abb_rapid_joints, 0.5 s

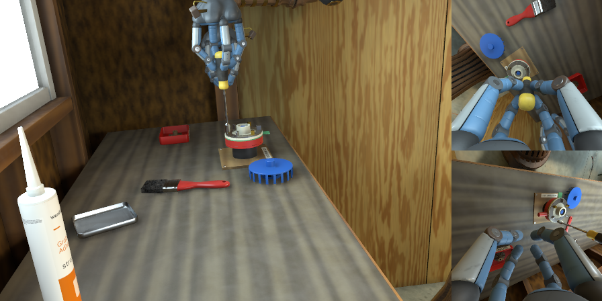R joints 80 70 -86 87 94 -87 -34, 632 -531 1145, 5 42 -90, 77 57 31, 30, tips 0 -25 179, 24 0 179, 0 25 179, -25 0 179. L joints -18 88 -91 53 89 -88 -103, 671 -320 1225, -1 0 -100, 99 11 0, 27, tips 0 23 177, 24 1 177, 0 -24 177, -24 0 177. Torso joints 569. Base. Camera 863 868 1383, -14 -94 -32, -98 18 -9
T_ROB_R: MoveAbsJ [79.5,70.3,-85.6,86.6,94.4,-87.3,-33.6], vmax, fine, tool0;
T_ROB_R: g_MoveTo 29.9;
T_ROB_R: Set_thumb [0.0,-24.9,178.8];
T_ROB_R: Set_index [24.5,0.1,178.8];
T_ROB_R: Set_middle [0.4,24.6,179.0];
T_ROB_R: Set_ring [-24.9,-0.1,178.6];
T_ROB_L: MoveAbsJ [-18.3,87.6,-90.8,52.6,88.7,-87.8,-102.8], vmax, fine, tool0;
T_ROB_L: g_MoveTo 27.4;
T_ROB_L: Set_thumb [0.0,23.4,177.1];
T_ROB_L: Set_index [23.8,0.6,177.0];
T_ROB_L: Set_middle [-0.1,-23.6,177.4];
T_ROB_L: Set_ring [-23.9,0.3,177.2];
Set_torso [569.1];
Set_base [0.0,0.0,0.0];

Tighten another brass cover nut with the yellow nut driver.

T_ROB_R: MoveAbsJ [79.5,70.4,-85.5,86.7,94.5,-87.4,-33.5], vmax, fine, tool0;
T_ROB_R: g_MoveTo 30.0;
T_ROB_R: Set_thumb [0.0,-24.3,178.8];
T_ROB_R: Set_index [24.1,0.1,178.8];
T_ROB_R: Set_middle [0.4,24.2,179.0];
T_ROB_R: Set_ring [-24.5,-0.1,178.5];
T_ROB_L: MoveAbsJ [-18.5,88.0,-91.0,52.4,88.8,-88.0,-157.4], vmax, fine, tool0;
T_ROB_L: g_MoveTo 14.1;
T_ROB_L: Set_thumb [0.0,24.4,177.1];
T_ROB_L: Set_index [22.8,0.6,177.0];
T_ROB_L: Set_middle [-0.1,-22.6,177.4];
T_ROB_L: Set_ring [-22.9,0.3,177.2];
Set_torso [566.8];
Set_base [0.0,0.1,0.0];
